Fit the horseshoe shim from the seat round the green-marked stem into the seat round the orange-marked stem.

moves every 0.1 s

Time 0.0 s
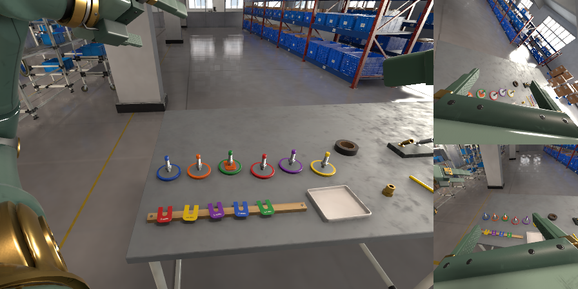C533 R546504295475539589593485533110e609522210 L475504361554530578581457460110e402544325

L500500499500500500496
L503506502498499501500
L508516506495498503492
R499499499 L515528510491497506500
L520539512488496508492
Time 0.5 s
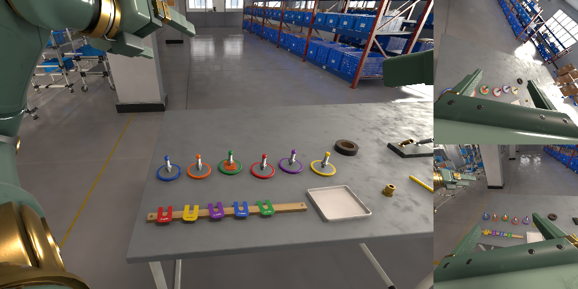C533 R546504295475539589593485533110e609522210 L480513364550541577585459467090e402543326

L522545514486496509500
L523547514485496509492
L524548514485495509500
L524548514485495509492
L524548514485495509500
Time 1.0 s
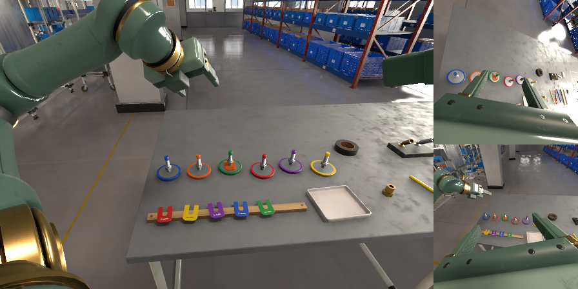C533 R546504295475539589593485533110e609522210 L492538372534567566593468485074e406529329

L524548514485495510491
L523547513485496510500e532469514
L523545512485496509492e538477516
L522544511484495509500
L521541511485495509500
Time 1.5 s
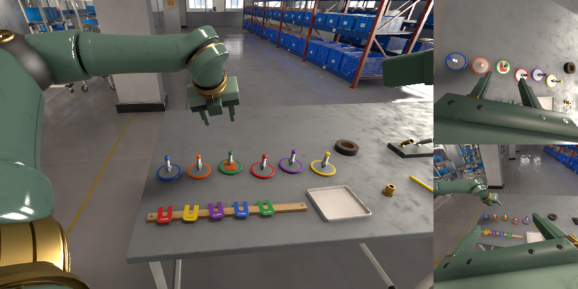C533 R546504295475539589593485533110e609522210 L504563379514587547599484501057e424514336

L521541511486496508500
L521542511488496507500
L521541511490497506500
L520538510491498505497
L516530508493498503497
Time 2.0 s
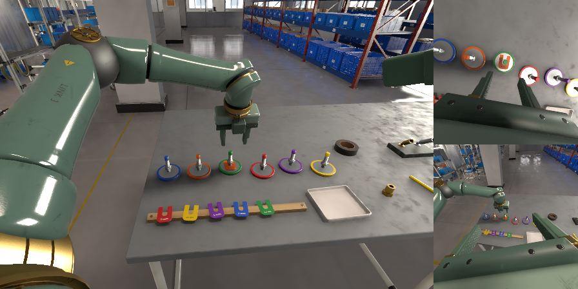C533 R546504295475539589593485533110e609522210 L515584385499596529600498509054e448514342

L510520505495498502500
L505510502
L502503500
L501500500
hold
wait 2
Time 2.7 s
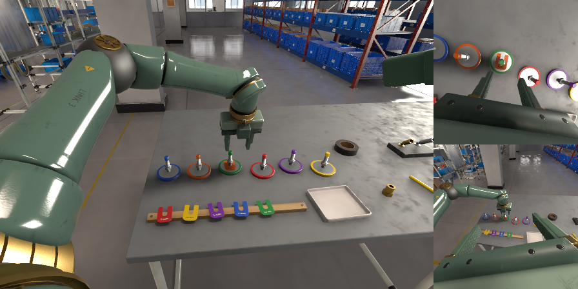C533 R546504295475539589593485533110e609522210 L517588386498597526599500510054e455516343

hold
hold
L499499499
L499498499
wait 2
L499501501
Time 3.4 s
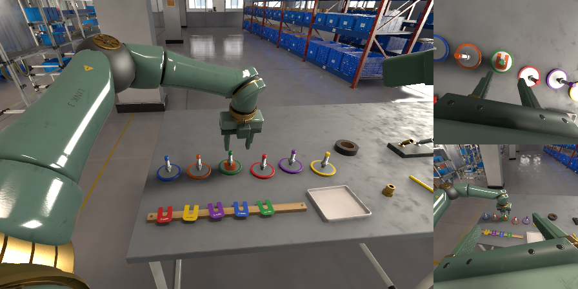C533 R546504295475539589593485533110e609522210 L517588386498597526599500510054e454516343

L494507509e498508503
L489513516500499501500e499513503
L489520517
L492523513
L495526507500500500500
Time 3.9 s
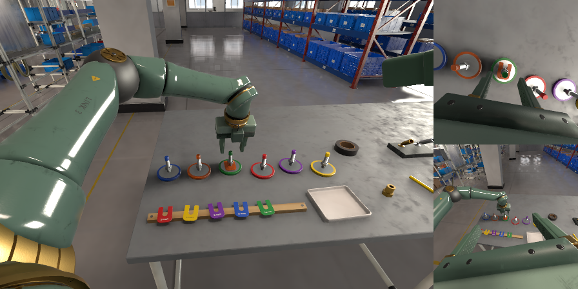C533 R546504295475539589593485533110e609522210 L513596392496597526599501511054e455522344

L497526503
L499525501e506507501
L500523500
L500517499
L500511499
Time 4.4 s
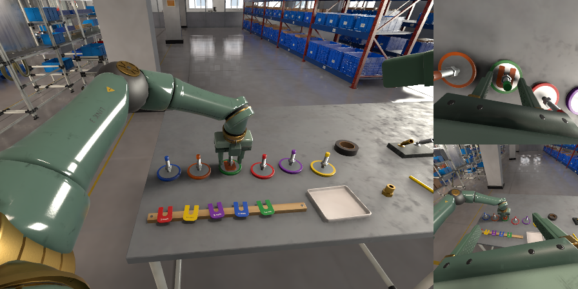C533 R546504295475539589593485533110e609522210 L512609393496597526599501511054e458527345

L500506499
L500503500
hold
hold
L500499499500500500460
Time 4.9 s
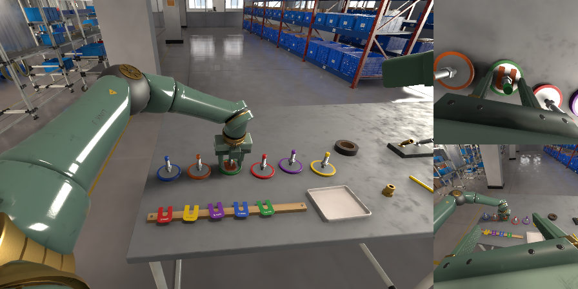C533 R546504295475539589593485533110e609522210 L512611393496597526599501511054e458528345

L500499499500500500460
L500499499500500500460
L499499500500500500490
L499499500500500500490
L499499500500500500490
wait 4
L500498498
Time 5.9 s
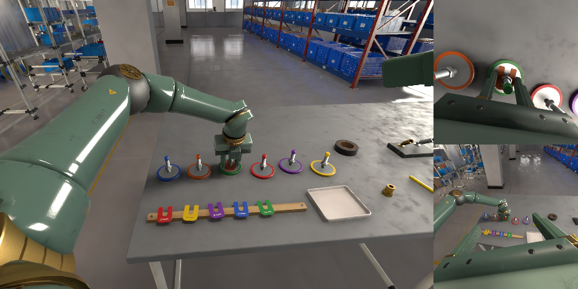C533 R546504295475539589593485533110e609522210 L512611393496597525599501511037e458528345

L500497495
L501497491
L501498487
L502499484
L502499483
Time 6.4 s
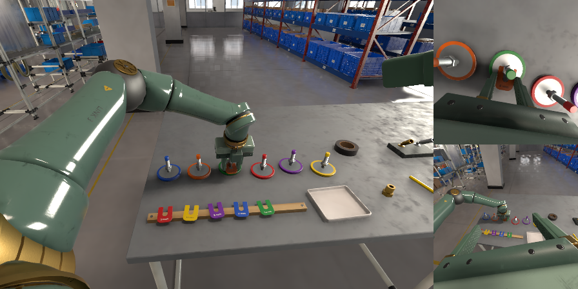C533 R546504295475539589593485533110e609522210 L513610387496597526599501511037e457526345

L502498483
L501495485
L500486489
L497477493
L485476493
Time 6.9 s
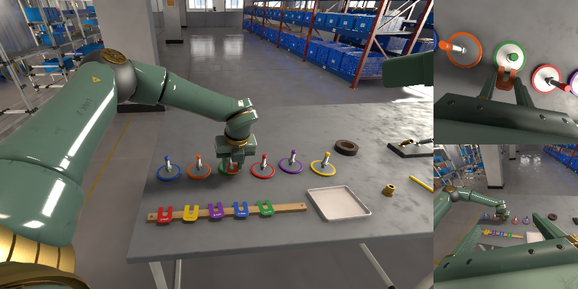C533 R546504295475539589593485533110e609522210 L512603381497597526599500511037e453521344

L472480491
L460487490e456497493
L453496489e450505491
L455504491
L463508493
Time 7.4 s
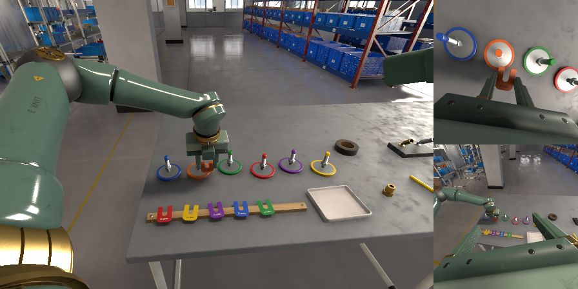C533 R546504295475539589593485533110e609522210 L492600377497597526599500511037e431520340

L477512497
L489513500
R501500500 L496509501
hold
hold
hold
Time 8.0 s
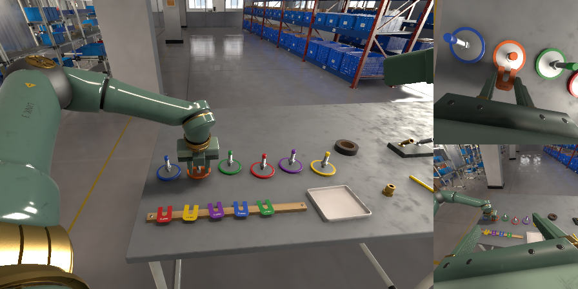C533 R546504295475539589593485533110e609522210 L487604377496597525599501511037e426523339

hold
L500504501
L500509503
L500511504
L500509505
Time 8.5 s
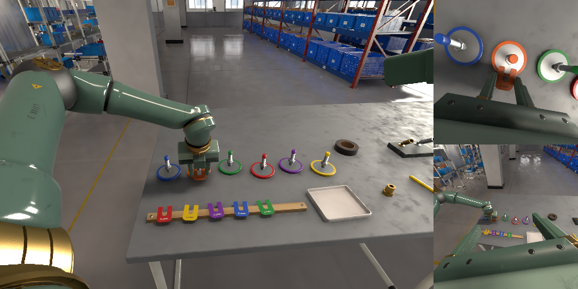C533 R546504295475539589593485533110e609522210 L487608378496597525599501511037e428524340

L499507506
L499504507
L499502508
L498500508
L498499509
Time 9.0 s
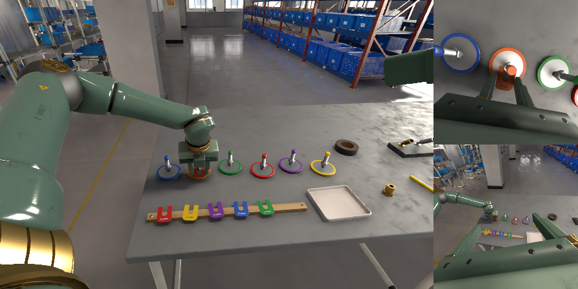C533 R546504295475539589593485533110e609522210 L487610382496597525599501511037e430525341

L498499510
L499500510
L499500509
L499500508
L499500507
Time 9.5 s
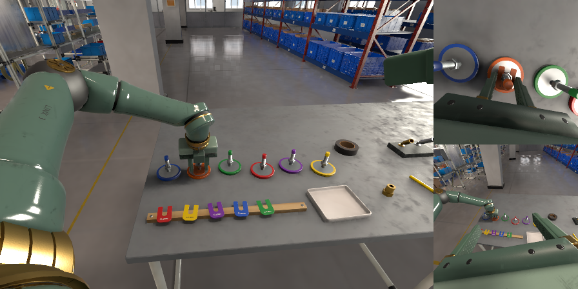C533 R546504295475539589593485533110e609522210 L486610387496597525599501511037e431525341

L499501505
L499501503
L499501501
hold
hold
L500501501501500500518
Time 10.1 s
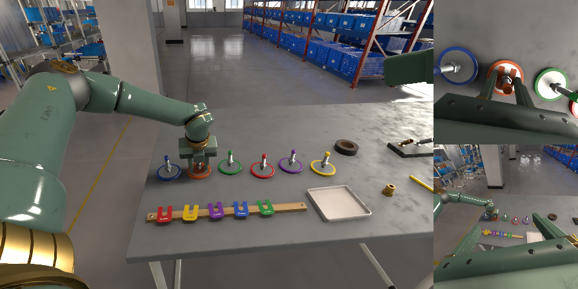C533 R546504295475539589593485533110e609522210 L486610389496597525599501511037e432525342

hold
hold
hold
L499495499
L499486498
L500476495
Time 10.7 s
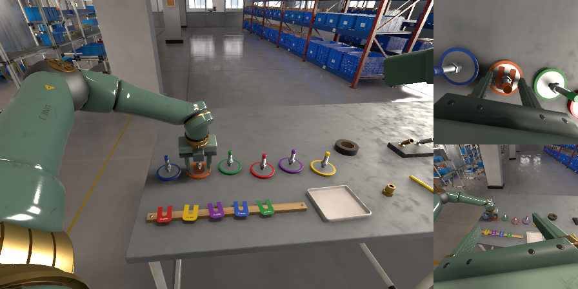C533 R546504295475539589593485533110e609522210 L486608389496596526599501511055e431524341

L501469493e489494495
L501464489500500500512e488493494
L501462484
L503463479499500500514
L503466475
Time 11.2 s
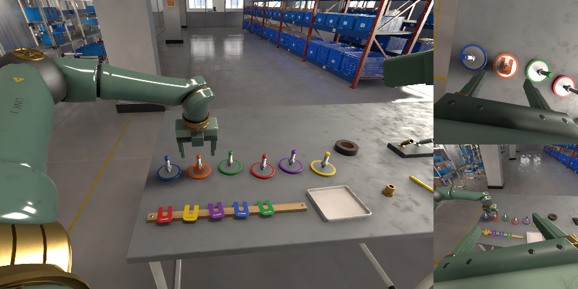C533 R546504295475539589593485533110e609522210 L487590382497597526599500511081e425520338

L502471477500500500507
L502478482
L501487488
hold
hold
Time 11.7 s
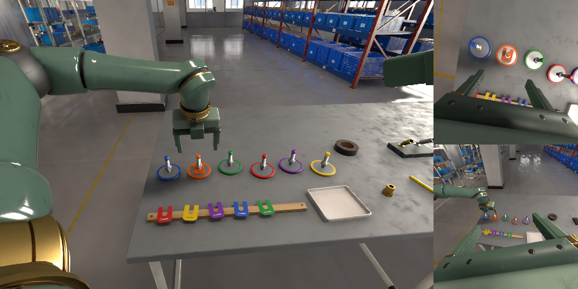C533 R546504295475539589593485533110e609522210 L488581374497596526599500511088e422517336

hold
hold
L500499499
hold
hold
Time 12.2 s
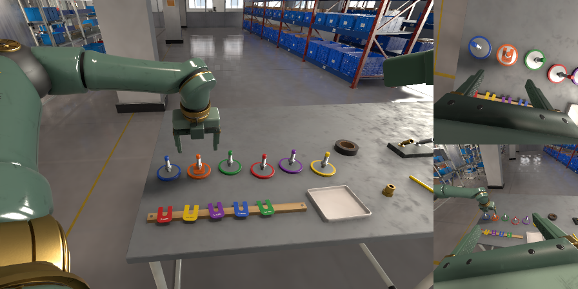C533 R546504295475539589593485533110e609522210 L488581374497597526599500511088e422517336

hold
hold
hold
hold
hold
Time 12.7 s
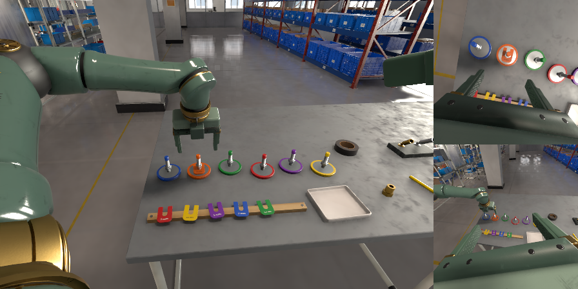C533 R546504295475539589593485533110e609522210 L488581374497597526599500511088e422517336

done
